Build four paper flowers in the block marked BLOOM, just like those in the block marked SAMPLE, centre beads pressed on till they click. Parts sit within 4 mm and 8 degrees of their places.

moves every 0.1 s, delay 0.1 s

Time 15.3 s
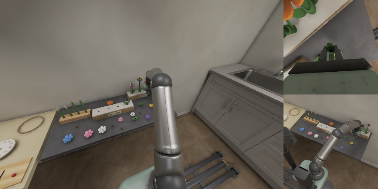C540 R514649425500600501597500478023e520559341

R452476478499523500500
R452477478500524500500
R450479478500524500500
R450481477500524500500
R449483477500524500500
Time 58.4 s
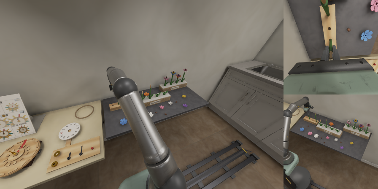C540 R446633407500600500535500406012e482556326

R545475486
R555476486500500500500
R559479489
R560482494
R562484499
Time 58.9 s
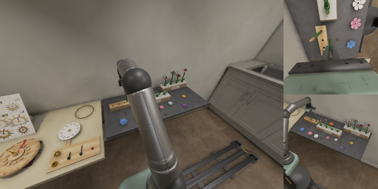C540 R470619400500600500535501406010e496541315

R562486505
R562487510
R560489516
R559491522
R556494528
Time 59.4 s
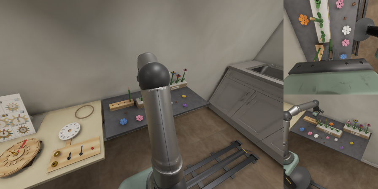C540 R504612404500600500535500406010e508537315

R554497533
R549502538
R542507540
R529514533
R516519522
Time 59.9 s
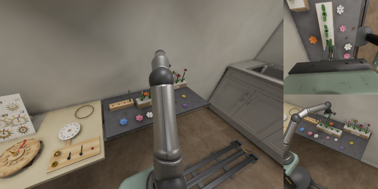C540 R532611422500600499535500406010e519550333

R506521511
R502520503
R500513500
hold
hold
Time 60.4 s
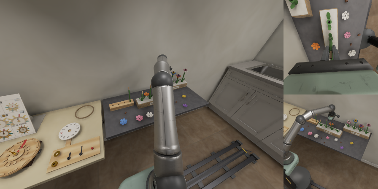C540 R537621428500600500535500406010e521557340

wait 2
R500501500
R500504500
R500506500
R499505500
R499505500
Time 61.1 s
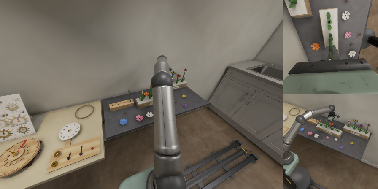C540 R537622428500600500535500406010e521557340

R500506500
R501506500
R500505500
R500505500
R500506500
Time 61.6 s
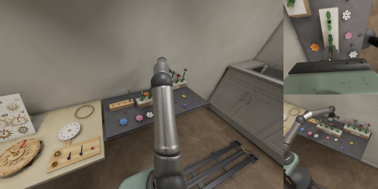C540 R537625428500600500535500406010e520557340

R500506500
R500505500
R500505500
R500505500
R500504500
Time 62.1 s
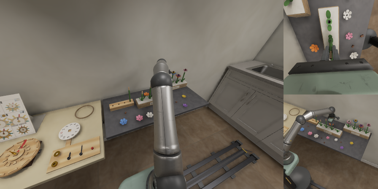C540 R537628428500600500535500406010e520558340

hold
hold
hold
R500511500
R500522500
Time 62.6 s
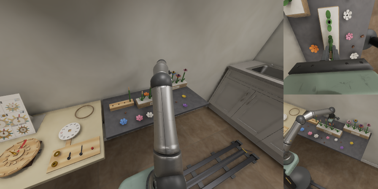C540 R537629428500600500535500406010e520558340

R500523500
R500515500
R500507500
R500502500500500500517
hold
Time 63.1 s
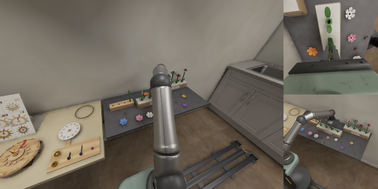C540 R537638428500600500535500406010e520560342

R500500500
hold
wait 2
R500487500
R500472500
R500463499
